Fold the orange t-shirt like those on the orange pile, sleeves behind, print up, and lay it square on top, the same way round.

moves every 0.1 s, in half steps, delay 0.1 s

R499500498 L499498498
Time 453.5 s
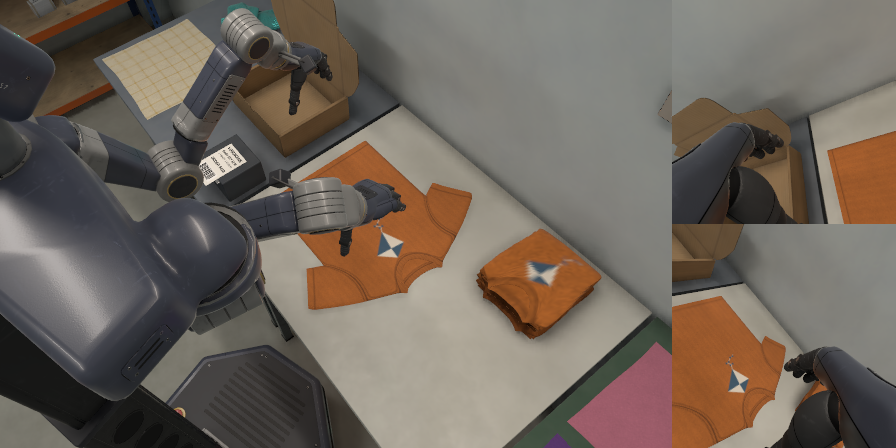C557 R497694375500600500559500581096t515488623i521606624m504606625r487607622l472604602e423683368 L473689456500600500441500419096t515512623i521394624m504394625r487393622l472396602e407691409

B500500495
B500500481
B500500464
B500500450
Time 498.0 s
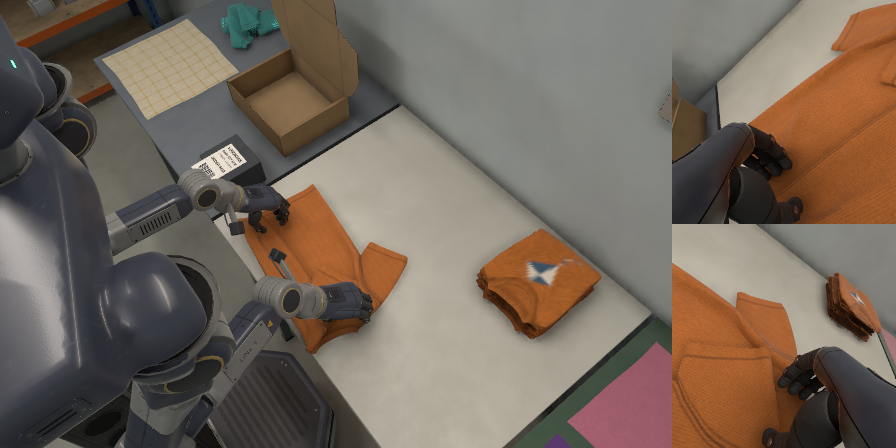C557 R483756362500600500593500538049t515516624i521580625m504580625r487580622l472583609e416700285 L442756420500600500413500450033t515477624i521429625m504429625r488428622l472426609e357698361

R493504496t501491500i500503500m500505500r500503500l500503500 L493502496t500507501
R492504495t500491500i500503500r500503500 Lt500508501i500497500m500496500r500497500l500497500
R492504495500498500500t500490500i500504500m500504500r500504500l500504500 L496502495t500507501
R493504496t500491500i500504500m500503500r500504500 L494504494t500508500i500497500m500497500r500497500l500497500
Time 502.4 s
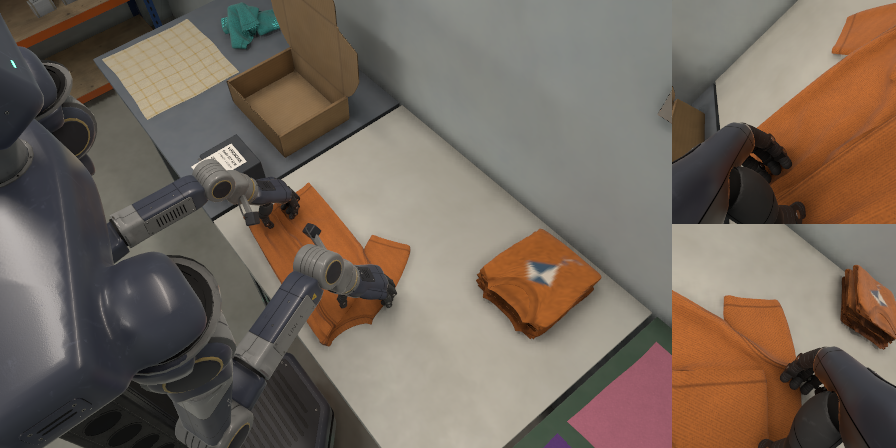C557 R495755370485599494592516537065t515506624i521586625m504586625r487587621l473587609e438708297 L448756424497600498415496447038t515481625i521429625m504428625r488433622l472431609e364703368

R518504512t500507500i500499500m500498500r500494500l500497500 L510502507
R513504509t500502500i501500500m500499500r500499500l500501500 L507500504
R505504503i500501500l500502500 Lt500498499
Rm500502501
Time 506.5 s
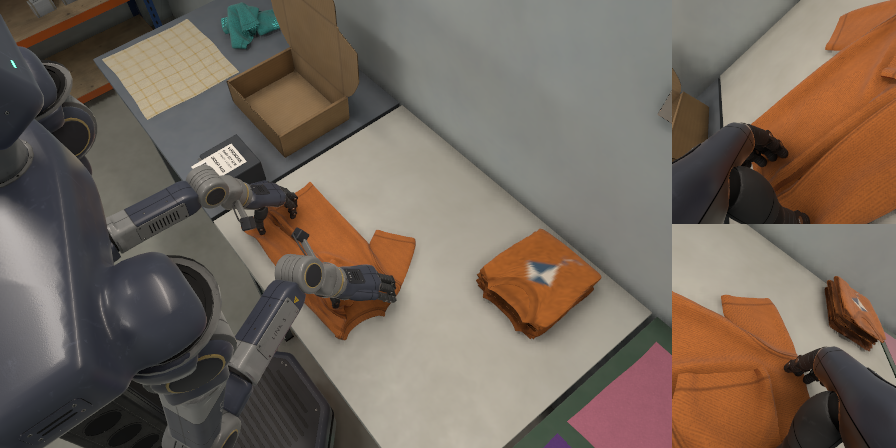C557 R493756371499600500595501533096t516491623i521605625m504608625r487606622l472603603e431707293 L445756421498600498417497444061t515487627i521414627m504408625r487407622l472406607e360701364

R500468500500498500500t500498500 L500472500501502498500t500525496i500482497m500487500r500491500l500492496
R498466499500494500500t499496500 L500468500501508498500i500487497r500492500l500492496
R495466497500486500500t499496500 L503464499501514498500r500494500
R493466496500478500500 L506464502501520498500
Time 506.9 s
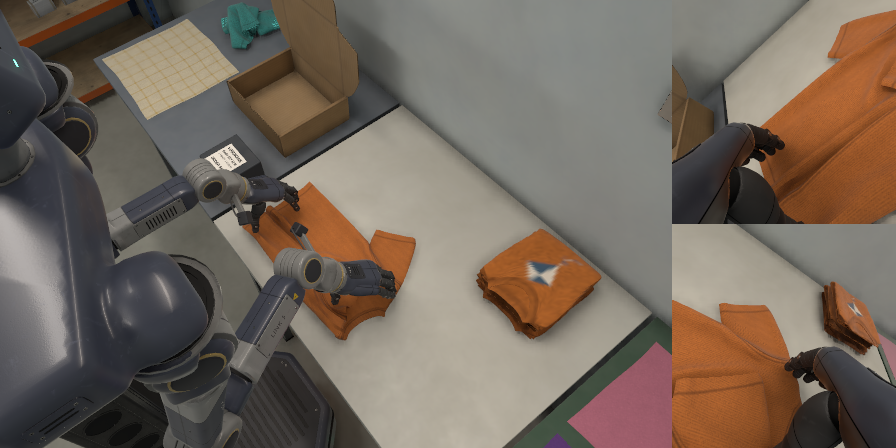C557 R493750371499600499593501536096t515489623i521606624m504606626r487607622l473601604e431706292 L445750422499600499415498448096t515510623i521395624m504395625r487396622l472398603e360701365

R491466492500472500500 L511466505500524500500
R486468488501472498500m500500499 L515466510500524500500
R483470486501472498500 L518466512501522498500
R478472483500472500500 L523468513501522498500
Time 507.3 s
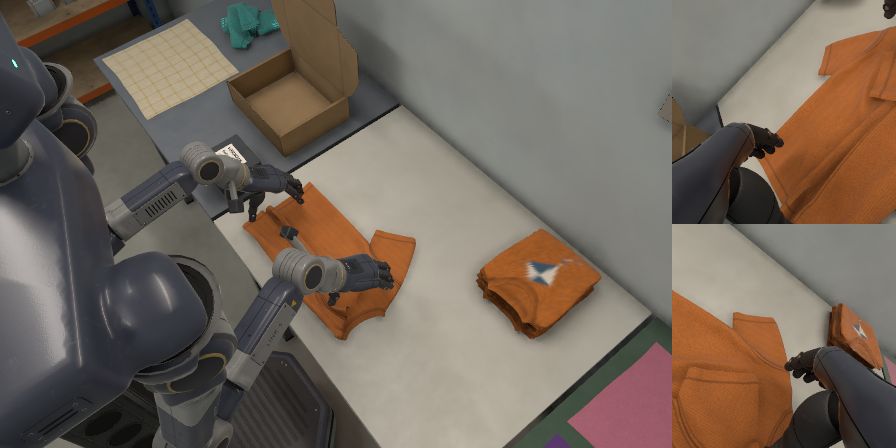C557 R490742369500600500584501554096t515488623i521606624m504606625r487607622l473601604e426705290 L448742423499600499407499463096t515512623i521394624m504394625r487393622l472396602e364704370

R476476482500474500500 L524474514500522500500
R477482480501476498500 L526478515500522500500
R475486479501478498500 L528482516500520500500
R474490481500480500500 L526486515498518499500
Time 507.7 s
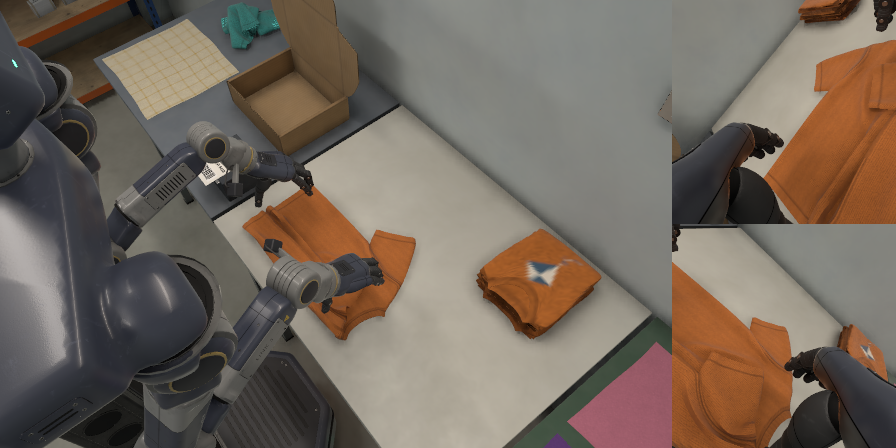C557 R486738365500600500572500570096t515488623i521606624m504606625r487607622l473601604e420702285 L454736427499600500402499480096t515512623i521394624m504394625r487393622l472396602e372707378

R478492483500482500500e476488489 L523490513499514497500
R483496486500488500500 L518494509501510498500
R491498492500494500500 L508496506
hold
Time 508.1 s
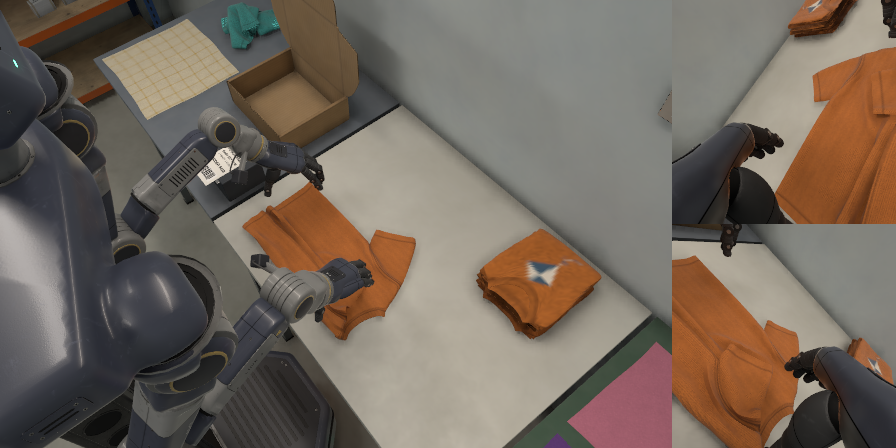C557 R481736362500600500563500577096t515488623i521606624m504606625r487607622l473601604e416700283 L459735429500600500401500489096t515512623i521394624m504394625r487393622l472396602e377708383

L500500500500500500500
R498500499
hold
hold
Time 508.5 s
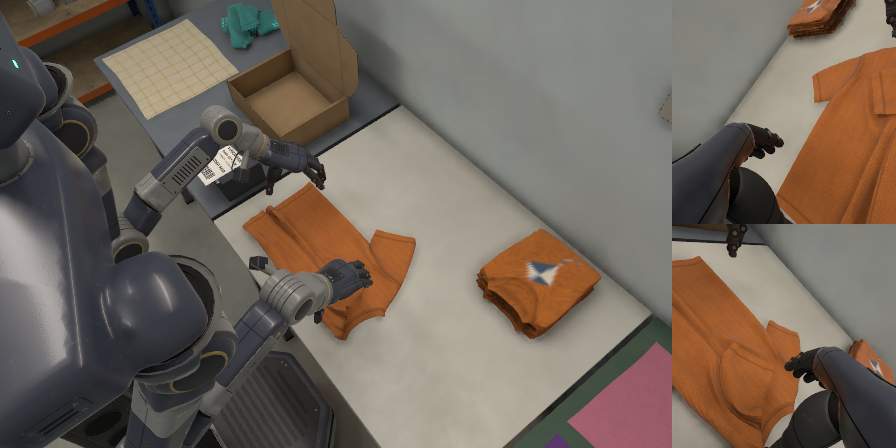C557 R481736362500600500563500578096t515488623i521606624m504606625r487607622l473601604e416700283 L459735429500600500401500490096t515512623i521394624m504394625r487393622l472396602e378708383

hold
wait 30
R508498510500502500500t500505501i500494501m500496500r500497500l500496502 L498498503500496500500t500492501i500506501m500504500r500504500l500502501
R517498521t500513501i500483501m500487500r500488500l500489505 L499498509500492500500t500483501i500516501m500512500r500512500l500509504
R523500527500504500500t500513501i500484501m500487500r500488500l500489505 L501500513500490500500t500483501i500515501m500512500l500508504
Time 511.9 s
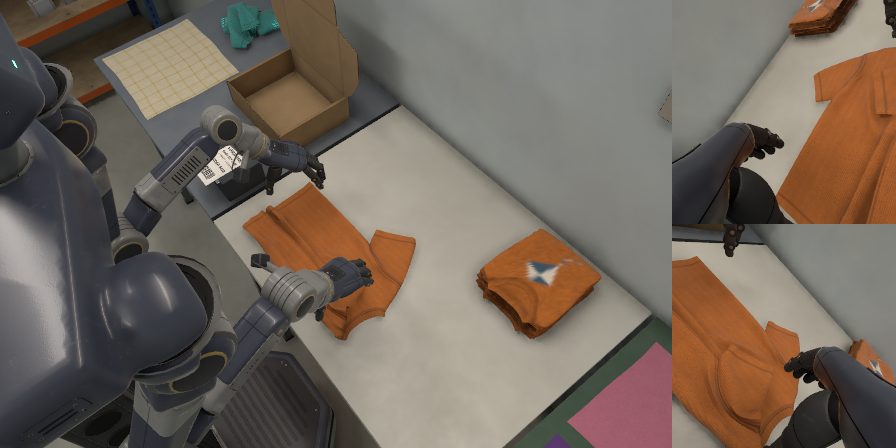C557 R483736365500600500564500577092t514492624i521598625m504601625r487602622l473596607e419702285 L459735430500600500401500487088t515504624i521402625m504399625r487398622l472399604e378708383

R525502528500506500500t501511500i500487500m500487500r500488500l500488502 L503502514500490500500t500486500i500513500m500512500r500510499
R527500532500506500500i500487500m500487500r500488500l500488501 L503502514500488500500t500486500i500513500m500512500r500511500l500507503
R529498536502506501500i500487500m500488500r500488500l500489500 L503502514500486500500t500486500i500512500m500512500r500512500l500514503
R531500537502506501500t500503498i500488500m500488500r500488500l500490500 L503502514501486498500t500486500i500512500m500512500r500512500l500518502
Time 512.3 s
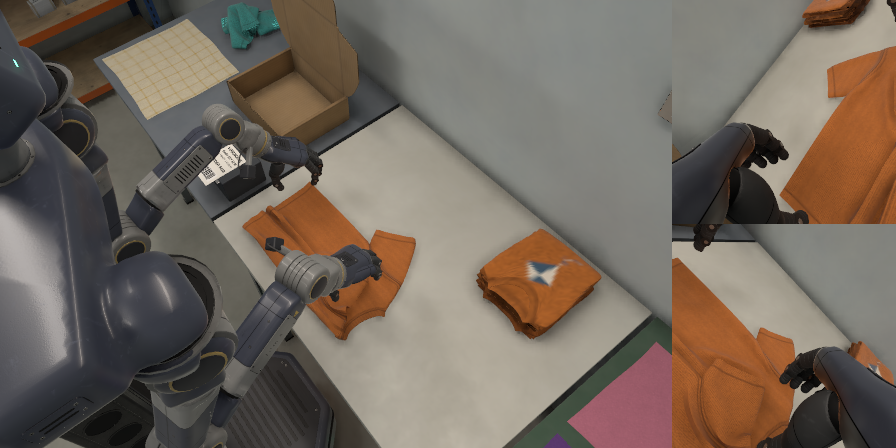C557 R490736372500600500567500574062t516504624i521580625m504583625r487586622l473580609e429706291 L460735434500600499403500478052t515485624i521420625m504415625r487413622l472411609e379708384

R532500538500506500500t499511500i500495500m500488500r500488500l500496500 L502502516501486498500t500490500i500512500m500512500r500512500l500514501
R532500538501506498500t500513500i500496500m500495500r500489500l500497500 L502504516500484500500t500497500i500505500m500512500r500512500l500511500
R531500540501506498500t500513500i500497500m500495500r500495500 L502506516500482500500t500499500i500505500m500505500r500511500l500505500
R531502540500508500500t500501500i500499500m500499500r500497500 L503508514502482501500t500499500m500505500r500505500l500504500
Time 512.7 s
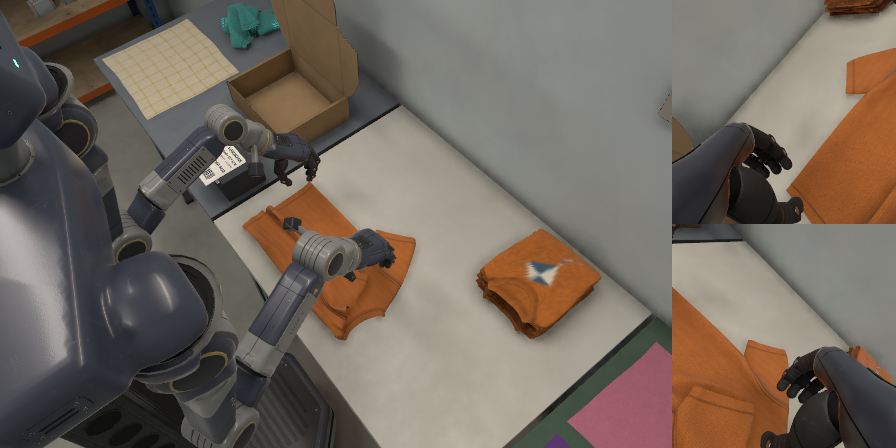C557 R497737381500600500570500571042t515517624i521573625m504574625r487573622l473574609e440708298 L461736438500600500406500466033t515477624i521430625m504429625r487428622l472427609e379708384

R531502540500508500500t500510499i500493499m500495499 L503508514502482501500t500502500i500501500m500501500r500503500
R530502539501508498500t500502500i500499500m500498500 L503508514500482500500t500493499i500504499m500503499
R531504537501508498500t500504500 L504508512501484498500t500498500i500501500m500502500
R527504535500508500500t501510499i500496500m500498500 L503510509501486498500t500494499i500504500m500502500
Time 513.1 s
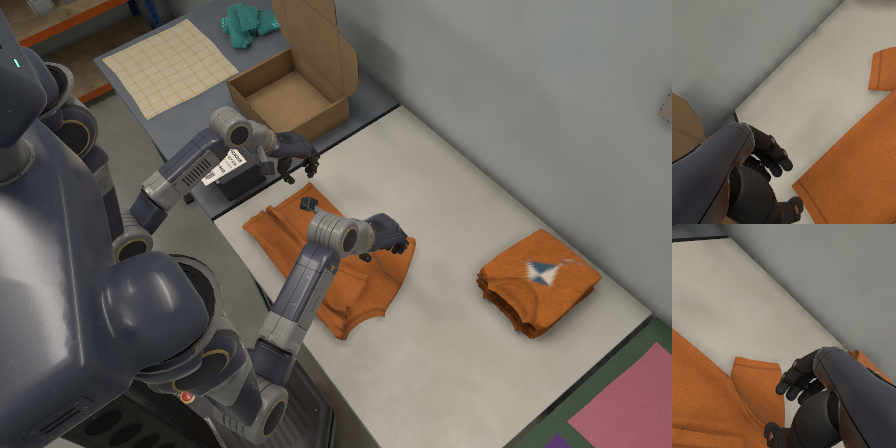C557 R504738390500600500575500566034t515522624i521570625m504570625r487572622l473574609e451708305 L462739441500600500412500453026t515473624i521433625m504431625r487431622l472429609e379708385

R527504532500506500500t502523494i500488497m500494498 L504512508500486500500t500502500i500499500m500499500
R525506528501506498500t500499500i500501500m500501500 L504514508500488500500i500498500m499500500
R520510528503506499500i500506501m500503501 L503518507500492500500t500502501m499500500
R518518524502506501500 L501520506500494500500
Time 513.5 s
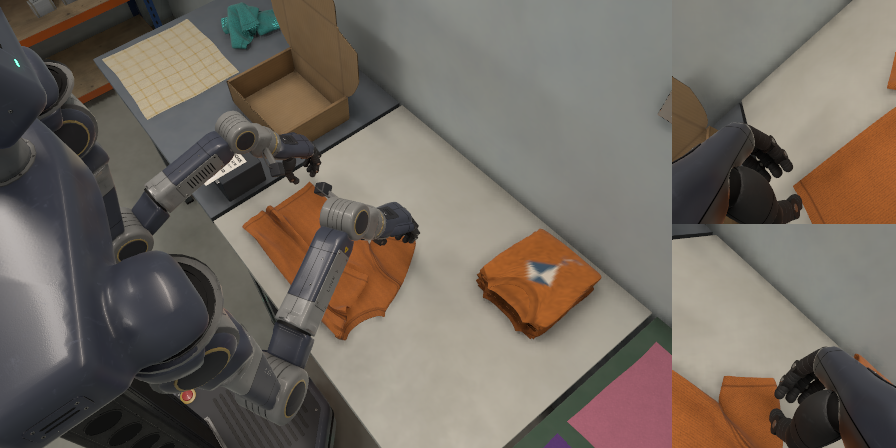C557 R510740397500600500578500563026t516528623i521568625m504570625r487572622l473574609e458707310 L463742443500600500416500446028t515475624i521432625m503432625r487431622l472429609e379709385

R517524521500506500500 L502522504500494500500m501500500
R516528520 L501520503m501500500
R512532515501502498500 L501520503500496500500
R511528512501504498500 L501518503
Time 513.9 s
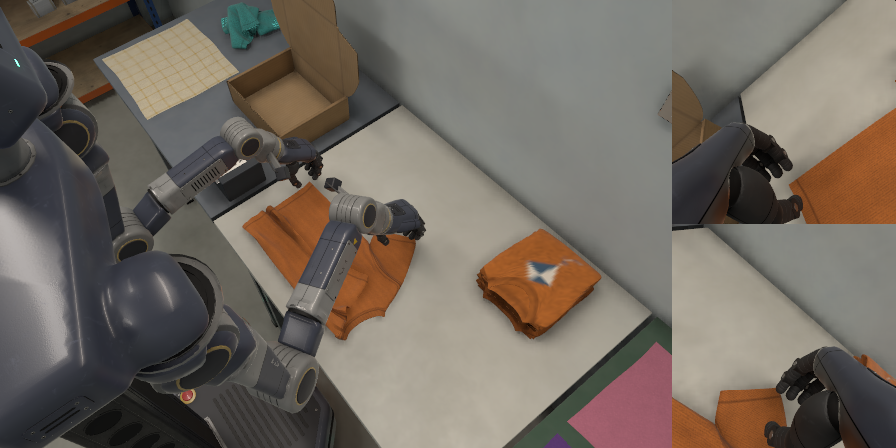C557 R514746401500600500580500560033t515523624i521570625m504571625r487572622l473574609e462706314 L463747444500600499418500443028t515474625i521432625m504432625r487431622l472429609e379709385

R508524510 L500514500501496498500
R503512507500502500500 L500508500
hold
hold
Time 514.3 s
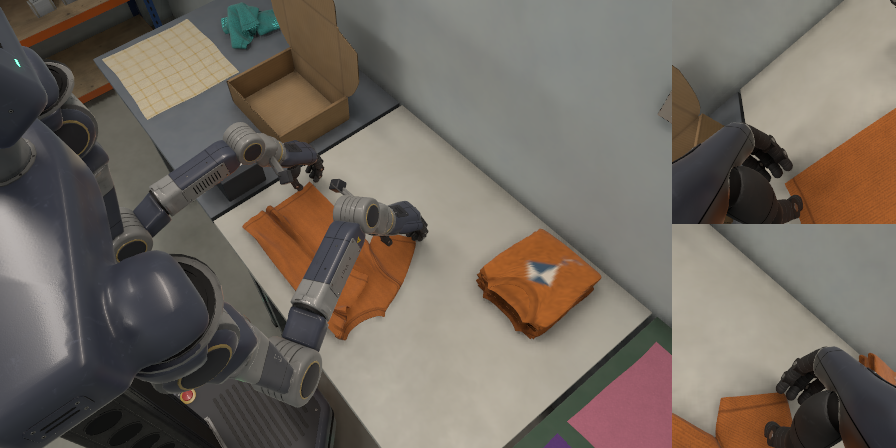C557 R515749403500600500581500559033t515523624i521570625m504571625r487572622l473574609e463706315 L464749444500600500419500441028t515474625i521432625m504432625r487431622l472429609e379708385

R499500497
hold
R499506497 L497504498
R498512496 L497510498
R498516496 L495516497
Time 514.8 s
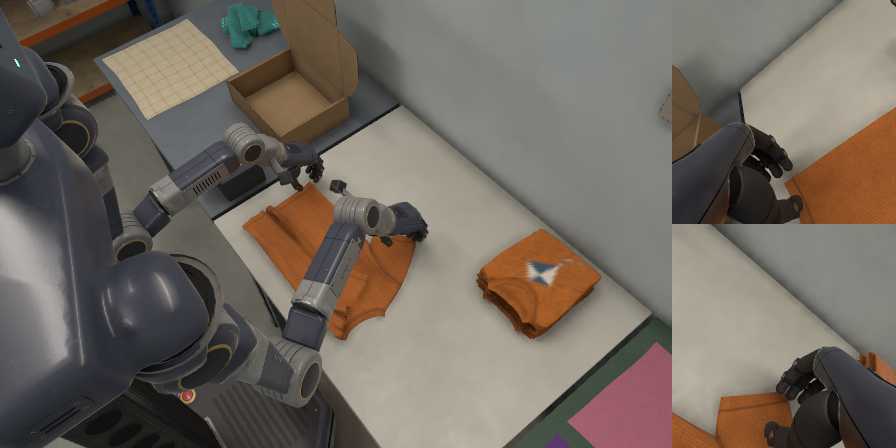C557 R515751403500600500581500559033t515523624i521570625m504571625r487572622l473574609e462706315 L464750444500600500419500441028t515474625i521432625m504432625r487431622l472429609e379708385

R498518496 L496520495
R498520496 L496520495
R498520496 L496520495
R499516497 L498518496
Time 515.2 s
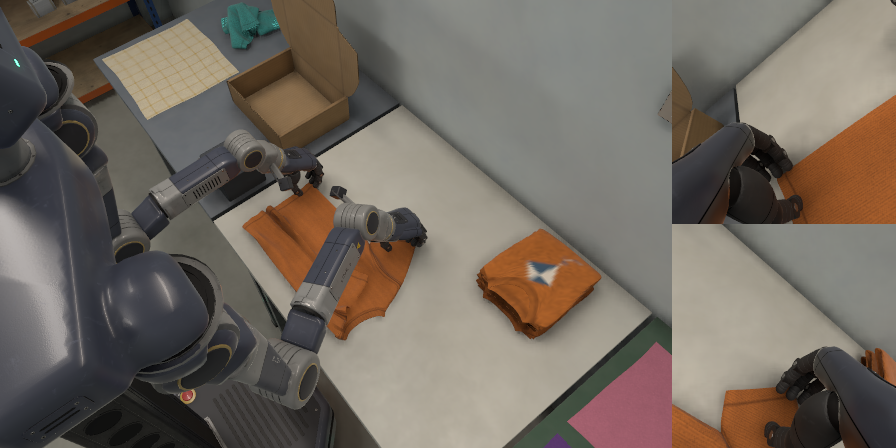C557 R515756402500600500581500559033t515523624i521570625m504571625r487572622l473574609e462706314 L463755444501600500419500441028t515474625i521432625m504432625r487431622l472429609e378708384

R499514497 L498514496
L497506498
L497504498
Rt500500501i500501501 Lt500501500
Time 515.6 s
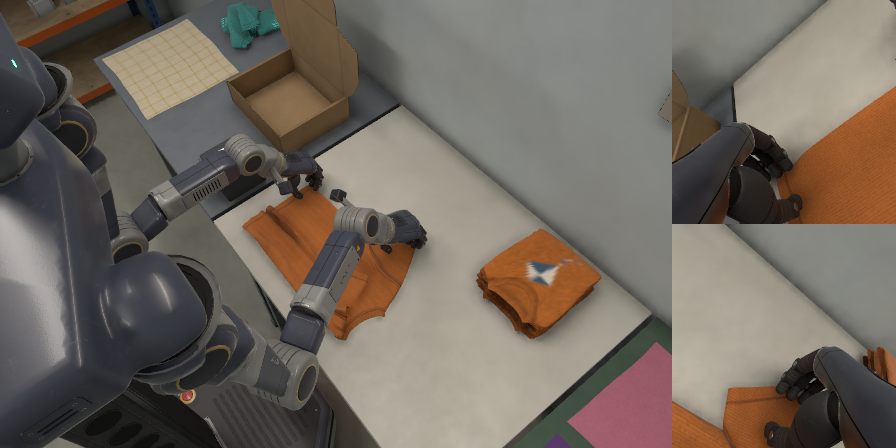C557 R515756402501600500581499559032t515523624i521570625m504570625r487572622l473574609e462706314 L463757443501600500419501441027t515474624i521432625m504432625r487431622l472429609e378708384

R498508496i500502501 Lt500502500
Rt500504500i500499500m500499500r500494500l500494500 Lt500497500i500501500r500505500l500506500
Rt501516496i500492498m500495499r500493500l500492500 Lt501489498i500505499m500502500
Rt502526492i500487496m500492498r500494500 Lt501481495i500509498m500505499
Rt502520494r500497500 Lt502481494i500510498m500506499r500503500l501502500
Rt501507499i500496500m500497500r500497500l500497500 Lt501491497i500506499r500503500l501502500
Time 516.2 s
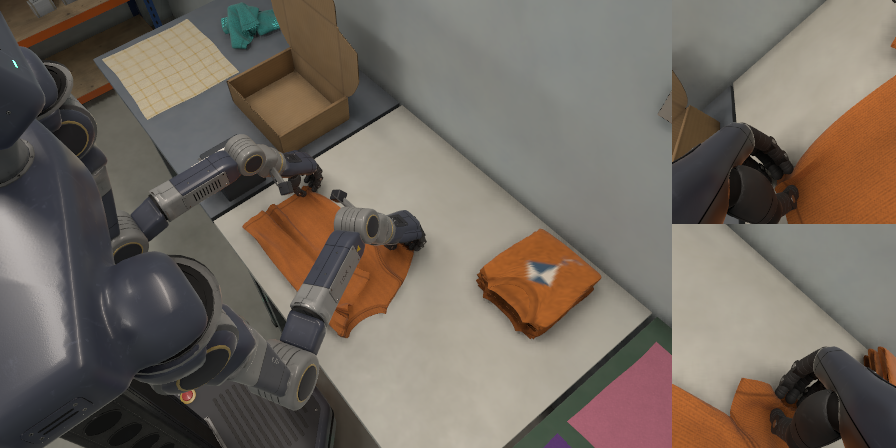C557 R515757402501600500581500559003t517543619i521559622m504563623r487565622l473566610e462706314 L463757444501600500419500441004t516457620i521440624m504436624r487436622l472435610e378708384

Rt500497502r500497500l500497500 Lt500500501i500502500r500503500l500503500
Rm500500501r500496500l500496500 Lt499503502i500501500r500503500l500503500
Rt500499501i500498501m500498501r500496500l500497500 Lt500501501i500502500m500501500r500503500l500503500
Rt500501500i500498500l500497500 Lt500499500m500502501
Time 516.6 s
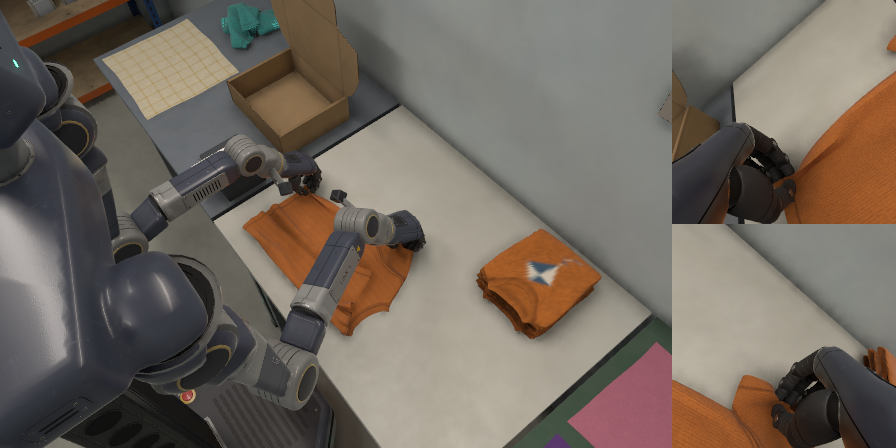C557 R515757402501600500581499559004t516541621i521558624m504562624r487560622l472562610e462706314 L463757443501600500419500441003t516458621i521441624m504438624r487440622l472438610e377708384

Rt500505499i500496499m500497500r500498500 Lt500496499i500503499m500502500r500502500l500502500
Rt501512496i500492498m500495499r500497500l500497500 Lt501490496i499507498m500504499
Rt501515494i500491497m500495499 Lt501487494i499509497m500505498r500502500l500502500
Rt503522489i499486495m500493498l500498500 Lt502482491i499512496m500506498
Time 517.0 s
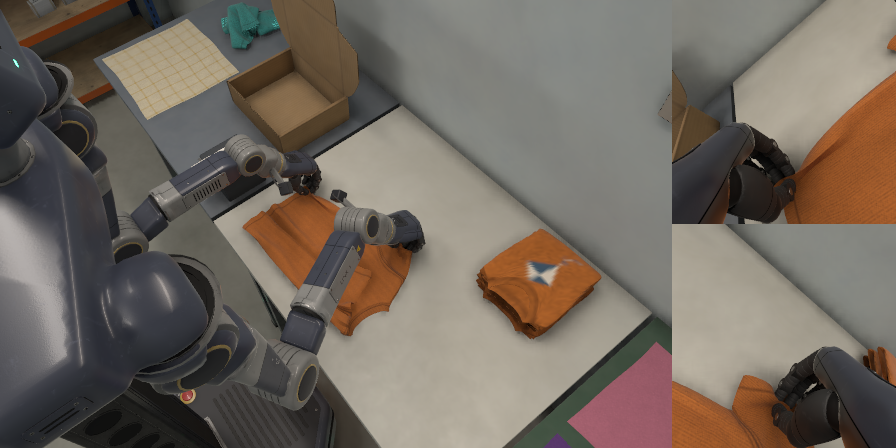C557 R515757402501600500581499559000t516543621i521557624m504557623r487557622l472559610e462706314 L463757443501600500419500441000t516456621i521442624m504441623r487442622l472440610e377708384

Rt503525486i499483493m500493497r500498500l500498500 Lt503477488i499515494m500507498
Rt503526486i499482493r500498500l500498500 Lt505471483i499519492m500508497r500501500l500501500
Rt504530482i499480491m501494497r500497500l500498500 Lt505469481i500521491m500509497r500501500l500501500
Rt504532480i497478490m501493497l500498500 Lt506468479i501522490m501509496r500502500l500502500
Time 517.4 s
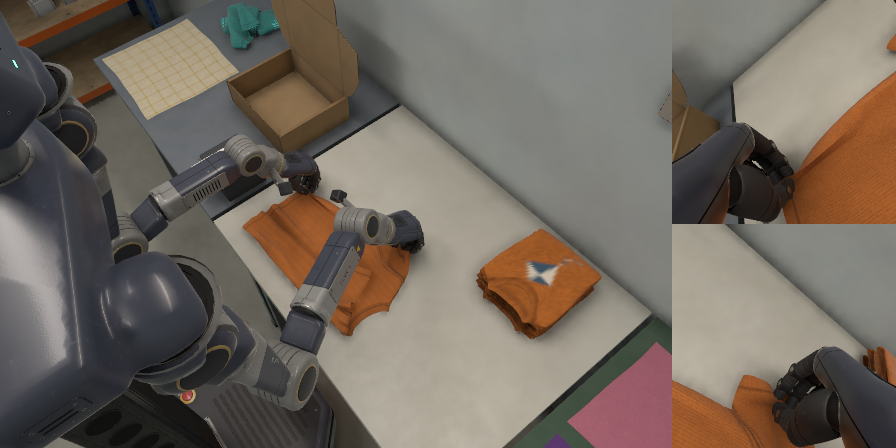C557 R515757402501600500581499559000t516545621i521557624m504554622r487554622l472556610e462706314 L463757443501600500419500441000t514455621i517441624m504443623r487444622l472442610e378708384

Rt505532479i498476489m501492497r500498500l500498500 Lt507467479i503523490m501510496r500502500
Li504524490l500502500
Rt505532480m500491497r500499500l500498500 Lr500501500
Ri497476489m500491496r500499500 Lt506467479i500525489r500501500
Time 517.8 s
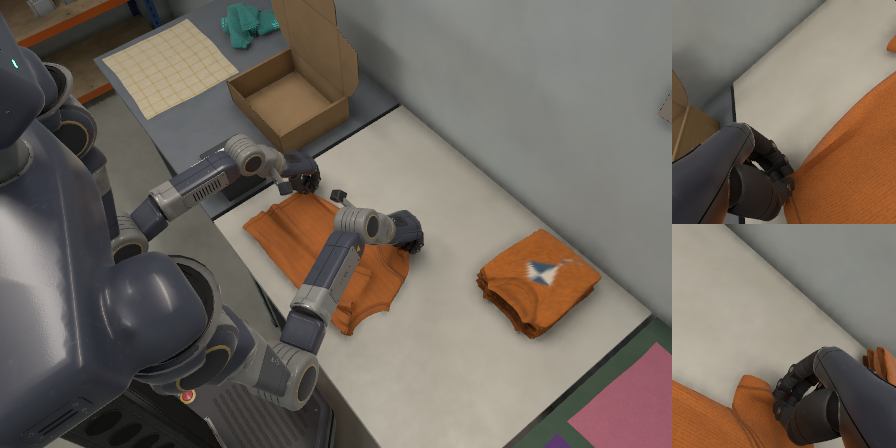C557 R515756402501600500581499559000t517546620i523557625m504554623r487553622l472554610e462706314 L463757443501600500419501441000t516454621i520441625m504444624r487446622l472444610e378708384

Rt505532480r500498500 Lm501511496r500502500l500501500
Rt505532479i497474488m501491495l501499500 Lm501511495
R498508496499500502500t505533479m501490496 Lt505467479i497526489l500501500
Rr500499500l500499500 Li497526488r500501500l500501500
R497500493i498473487 L499496497t505467478m500511494l500501500
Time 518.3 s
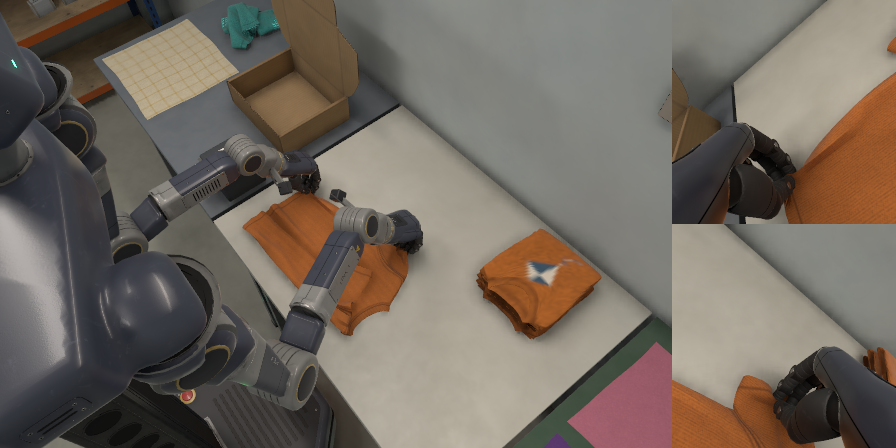C557 R515756403501600501581499559000t516547621i521557626m503553624r487551622l473553610e462706314 L463757444501600500419501441000t517453621i523441626m505444624r487448622l472445610e378708384

R494488491t506534478m502489495r500498500l500498500 L499488497t505466478i497526488m500512495r500501500l501502500
R489476491 L498478499
R487466491 L497472498i498527487
R488462490 L494472498t506466477m501512494r500501500
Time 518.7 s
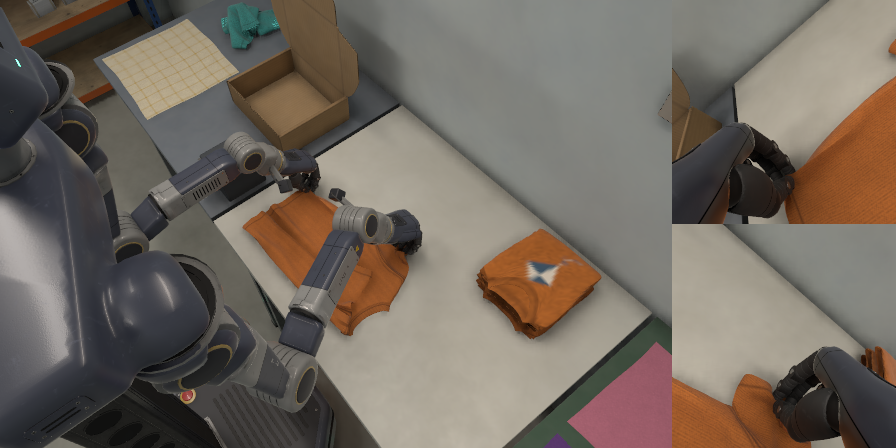C557 R513753401500600500581500559000t517547621i522557626m505553625r487549622l472551610e460707313 L463754443500600500419500441000t516453621i521441626m504445625r487449622l473447610e377708384

R488462490 L494472498
R486462488 L496470499
R486458488501500498500 L497468498503500499500
R484456487 L497466498
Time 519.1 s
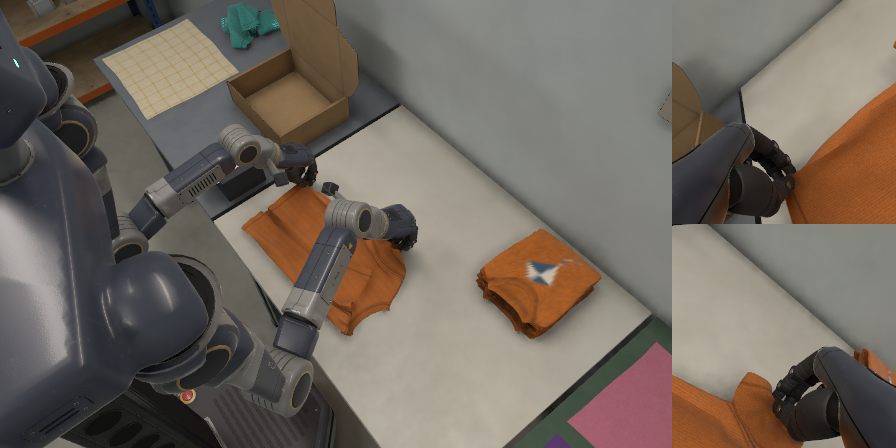C557 R511745399500600500581500559000t517547621i522557626m505553625r487549622l472551610e458707311 L462747443501600500419501441000t516453621i522441626m505445625r487449622l473447610e377708383

R483456486501500498500 L495464497501500498500
R481454485501500498500 L496462499502500497500
R480452487501500498500 L494462498
R481452485501500498500 L494462498501500498500
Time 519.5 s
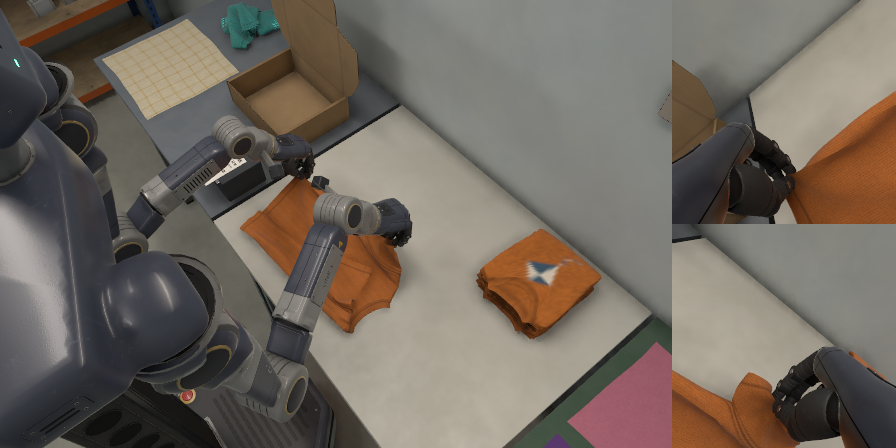C557 R507734396502600502581498558000t517547621i522557626m505553625r487549622l472551610e456708310 L461739443502600502419503441000t516453621i522441626m505445625r487449622l473447610e377708383

R481452485501500498500 L496462499
R481450485501500498500 L495462497502500497500
R483450486501500498500 L495462497
R485450486501500498500 L495462497501500498500
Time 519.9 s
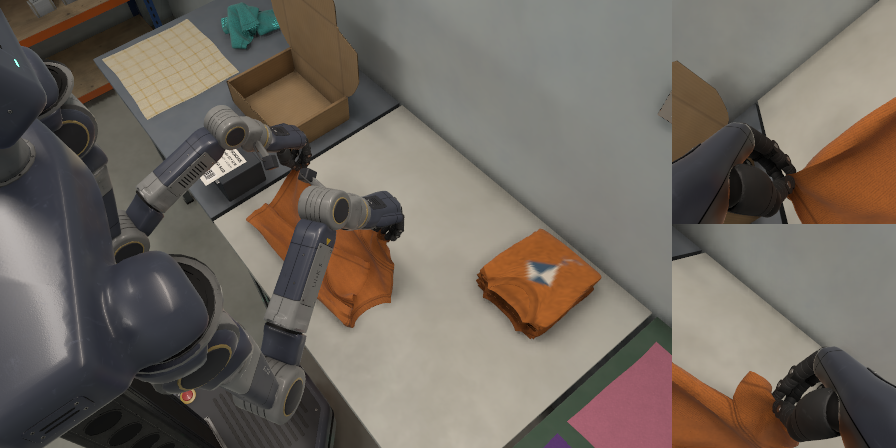C557 R503724393503600503581496558000t517547621i522557626m505553625r487549622l472551610e456708310 L460731443504600503419505441000t516453621i522441626m505445625r487449622l473447610e378708384

R486448488502500497500 L494460498502500497500
R488448490 L495462497502500497500
R488450490502500497500i497472486 L495462497502500497500
R488450490502498497500 L497462498502500497500
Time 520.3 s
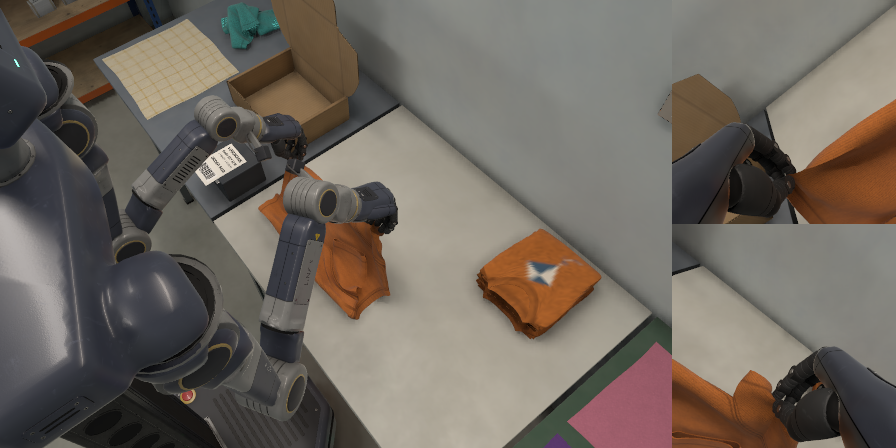C557 R500712391506600504581493558000t517547621i522557626m505553625r487549622l472551610e458707311 L459723443506600504419508441000t516453621i522441626m505445625r487449622l473447610e379708385

R489452491502498497500 L495464497
R491452492502500497500 L495466497501500498500
R491454492 L495466497502500497500
R490456493501500498500 L494468498502500497500
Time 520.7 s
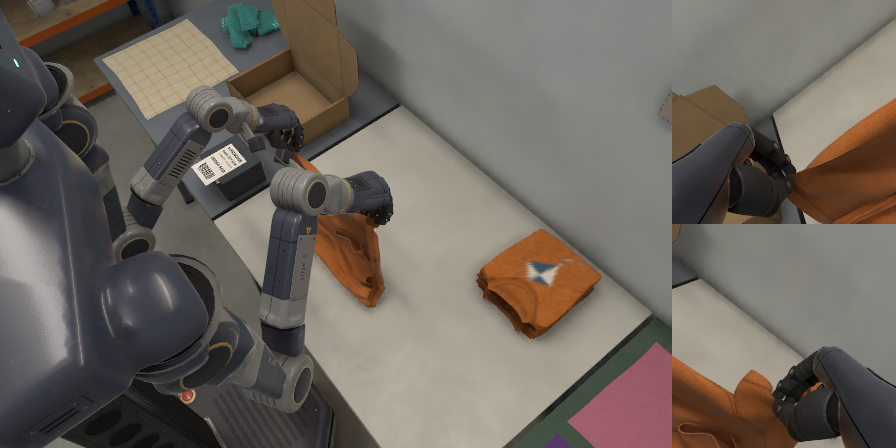C557 R498702389508599506580490559000t517547621i522557626m505553625r487549622l472551610e461706315 L458715442508600506420510441000t516453621i522441626m505445625r487449622l473447610e381709386

R492458494502500497500e525490517 L496470499502500497500
R494460494502500497500 L497472498
R494464494 L495474497503500499500
R493466496501500498500 L495476497
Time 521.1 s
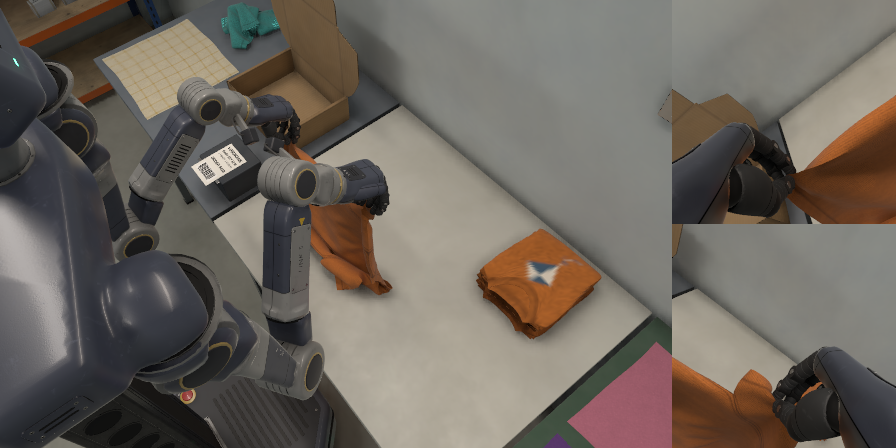C557 R497693388510599507580487558000t517547621i522557626m505553625r487549622l472551610e466704319 L458709442510599507420512442000t516453621i522441626m505445625r487449622l473447610e383709388

R496468495 L497478498501500498500
R498478496501500498500 L498484499
hold
hold
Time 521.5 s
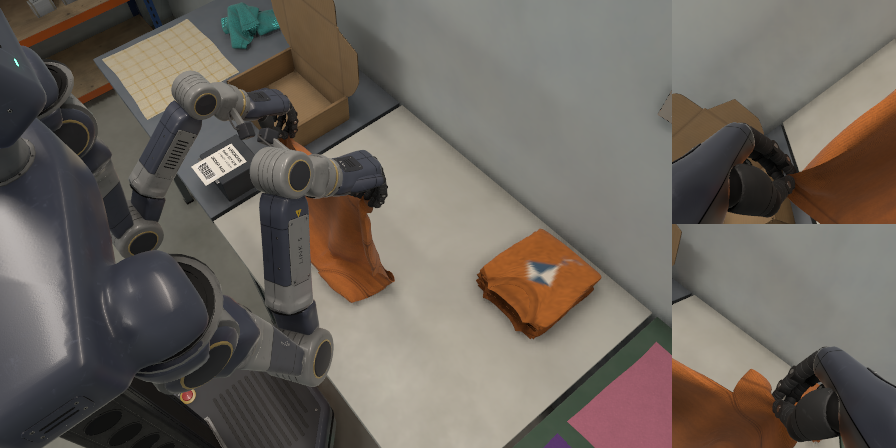C557 R497688388511599508580486558000t517547621i522557626m505553625r487549622l472551610e468703322 L457705442511599508420513442000t516453621i522441626m505445625r487449622l473447610e384709389

hold
hold
hold
R499498497
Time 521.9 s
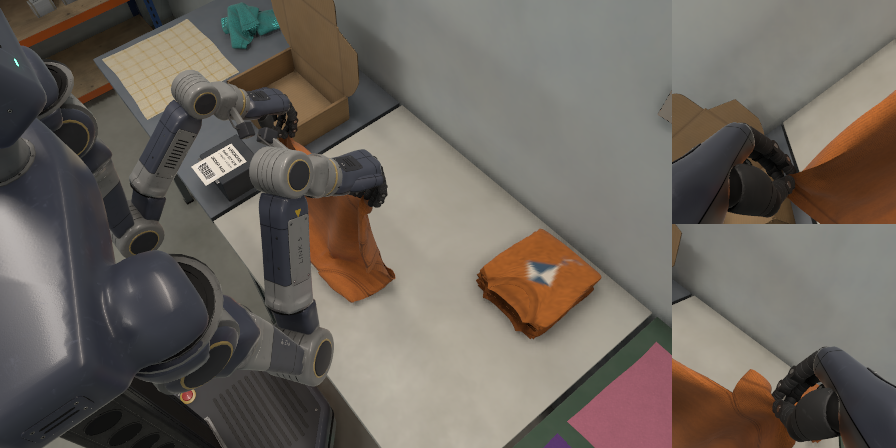C557 R497688388511599508580486558000t517547621i522557626m505553625r487549622l472551610e468703322 L457705442511599508420513442000t516453621i522441626m505445625r487449622l473447610e384709389

hold
hold
hold
R497488498501500498500 L498490496502500497500
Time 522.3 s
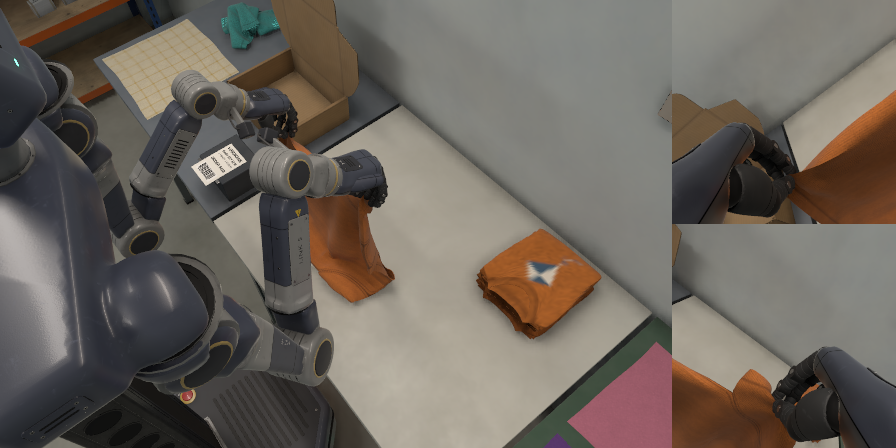C557 R497688388511599508580486558000t517547621i522557626m505553625r487549622l472551610e468703322 L457705442511599508420513442000t516453621i522441626m505445625r487449622l473447610e384709389

R497478498502500497500 L498478496
R498472496503500495500 L497472498503500495500
R499470497503500495500 L498468499503500495500
R498464499503500495500 L498466499505500496500
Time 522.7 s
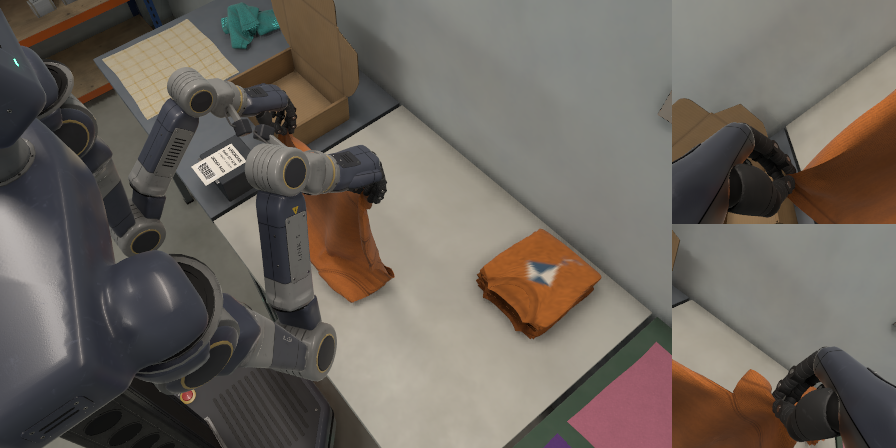C557 R497683388514599510580483558000t517547621i522557626m505553625r487549622l472551610e470701325 L457700442514599510420517442000t516453621i522441626m505445625r487449622l473447610e386709391

R498462496504500493500 L498462499506500494500
R498458496504500493500 L497458498504500493500
R497456498504500493500 L497456498504500493500
R497454498506500492500 L497454498506500492500
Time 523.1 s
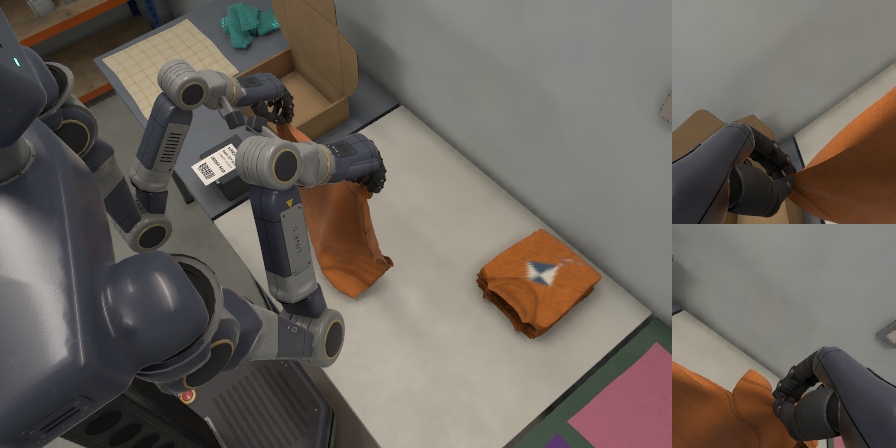C557 R497674388519597513579477557000t517547621i522557626m505553625r487549622l472551610e474697330 L457691442518597513421523443000t516453621i522441626m505445625r487449622l473447610e389708394

R499454497506500492500e493486536 L497454498506500492500
R499454497504500493500e465492549 L497456498504500493500
R497456498504500493500e455492550 L497456498504500493500
R497458498506500492500e461490544 L497458498504500493500
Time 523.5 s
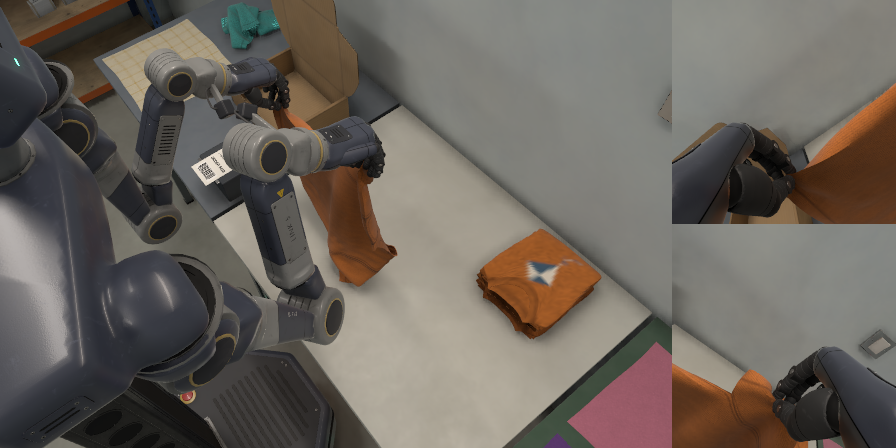C557 R497664388524596517577471556000t517547621i522557626m506553625r487549622l472551610e469695340 L457682442524596517423529444000t516453621i522441626m505444625r487449622l473447610e394707399

R498460496506500492500e469486540 L497460498506500494500
R498464496504500493500e477484535 L499464497506500494500e519492529
R498468496503500495500e482484531 L499468497503500495500
R498472496503500495500e486486524 L498472499503500495500
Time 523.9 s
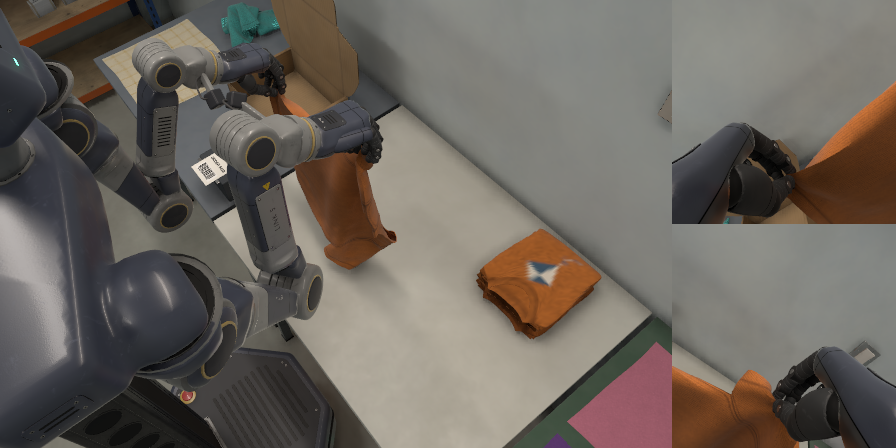C557 R496656388528594520576465555000t517547621i522557626m506553625r487549622l472551610e464691348 L457673442528594521424535445000t516453621i522441626m505445625r487449622l473447610e399705405

R498478496e490488519 L497476498
R499486497e495494511 L498486496501500498500
R499494497501500498500
R499498497
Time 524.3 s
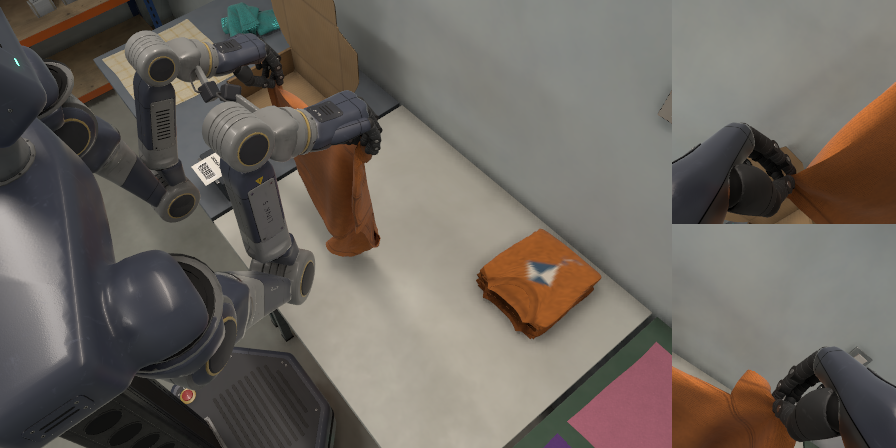C557 R496652388530593522575463555000t517547621i522557626m506553625r487549622l472551610e462689351 L457669442530593522425537445000t517453621i522441626m505444625r487449622l473447610e401704407

hold
hold
hold
B499500500
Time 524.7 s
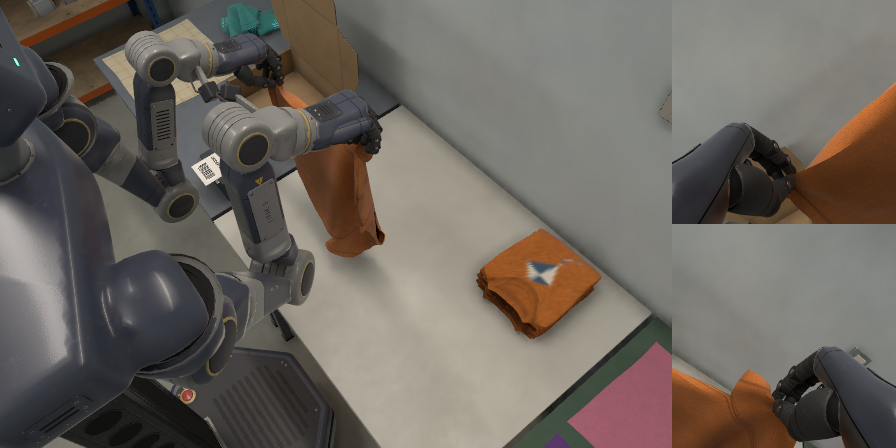C557 R497652388531593522575462555000t517547621i522557626m506553625r487549622l472551610e462690350 L457669442530593522425537445000t517453621i522441626m505444625r487449622l473447610e401704407

B491500500
B477500500
B462500500
B452500500
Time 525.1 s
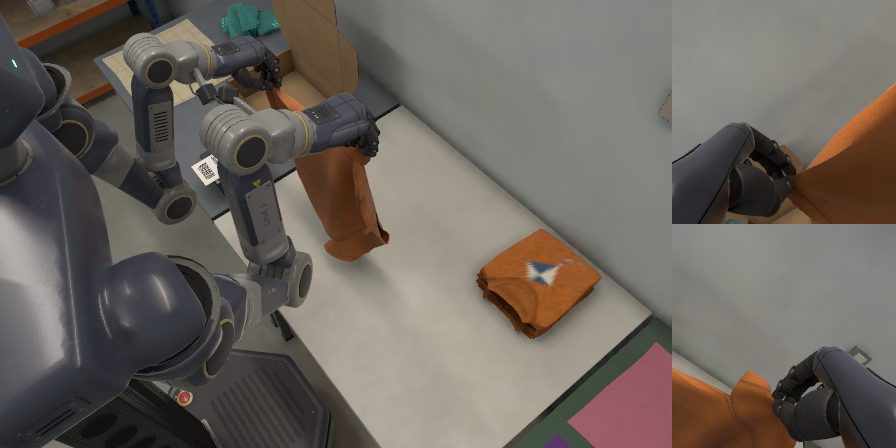C557 R493653385530593521575463555000t517547621i522557626m506553625r487549622l472551610e455690345 L453670439530593521425536445000t517453621i522441626m505444625r487449622l473447610e393704401

B447500499
B449500499
B456500500
B469500500
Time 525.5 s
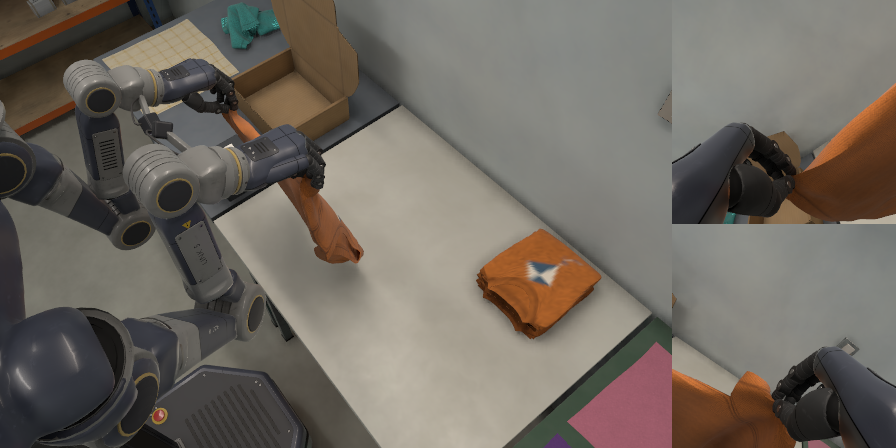C557 R471651369531592522575462554000t517547621i522557626m506553625r487549622l472551610e437690332 L432669424531593522425538446000t517453621i522441626m505445625r487449622l473447610e376704388

B485500500
hold
hold
hold
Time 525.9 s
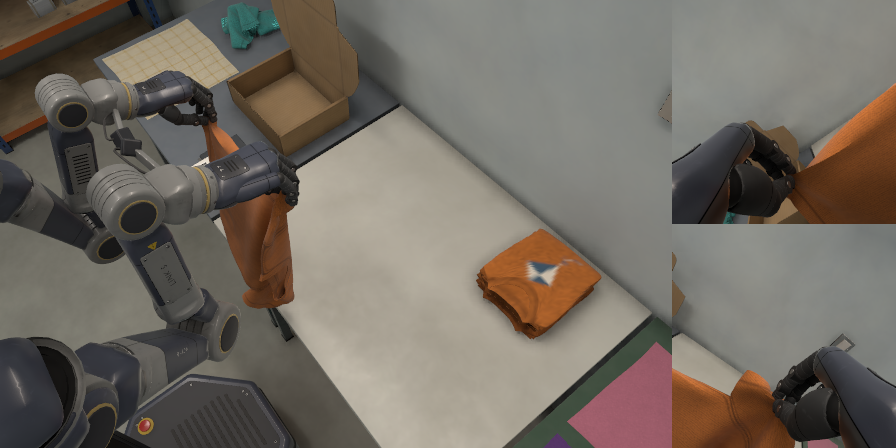C557 R468652367531593522575462554000t517547621i522557626m506553625r487549622l472551610e434690330 L429669421530593522425537446000t517452621i522441626m505444625r487449622l473447610e373704386

hold
hold
hold
hold
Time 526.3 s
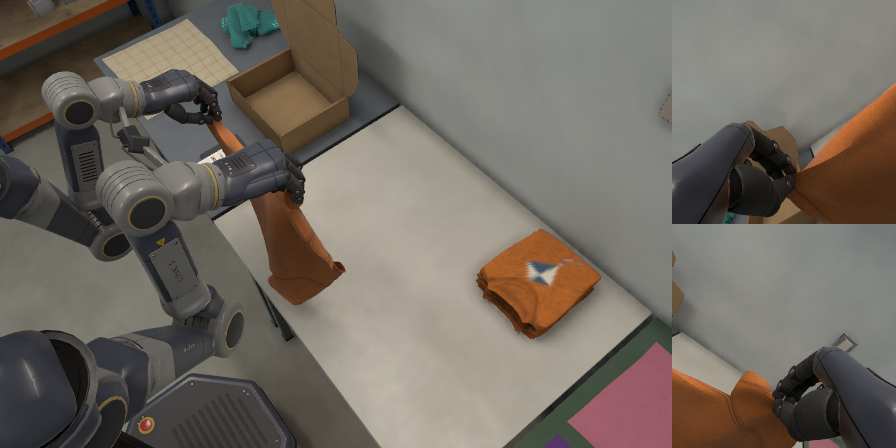C557 R468652367531593522575462554000t517547621i522557626m506553625r487549622l472551610e434690330 L429669421530593522425537446000t517452621i522441626m505445625r487449622l473447610e373704386

hold
hold
hold
R499502494 L497494498
